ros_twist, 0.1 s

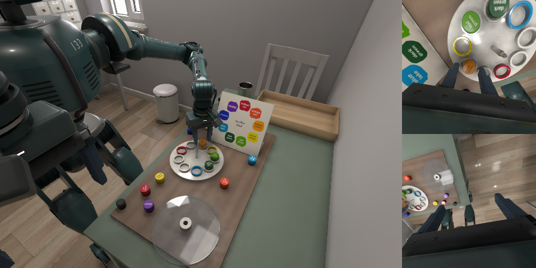R 438 -221 338, 0 0 -100, 0 -100 0, 110. L 376 257 56, 0 0 -100, -65 -76 0, 43. Base. Camera 653 -244 566, -38 67 -64, 87 49 0

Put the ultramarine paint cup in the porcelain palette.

right_twist: {linear: {x: 0.000, y: 0.000, z: 0.000}, angular: {x: 0.00, y: 0.00, z: 0.00}}
right_gripper: {position: 0.110}
left_twist: {linear: {x: -0.123, y: 0.076, z: 0.047}, angular: {x: 0.00, y: 0.00, z: 0.00}}
left_gripper: {position: 0.043}
cmd_vel: {linear: {x: 0.000, y: 0.000}, angular: {z: 0.00}}
